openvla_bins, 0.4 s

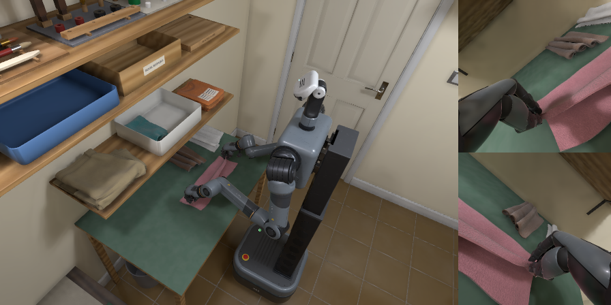R -13 30 1792, -12 66 74, -86 -44 25, 0, tips 17 46 123, 25 59 125, 6 60 124, -13 53 121. L -192 247 1557, -13 67 73, 86 44 -25, 0, tips 16 -36 124, 24 -52 125, 6 -51 126, -13 -48 121. Base. Camera 1365, 7 -70 -71

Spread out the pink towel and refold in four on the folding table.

130 129 129 128 128 128 0 128 128 128 128 128 128 128 128 128 128 128 128 130 129 129 128 128 128 0 128 128 128 128 128 128 128 128 128 128 128 128 128 128 128
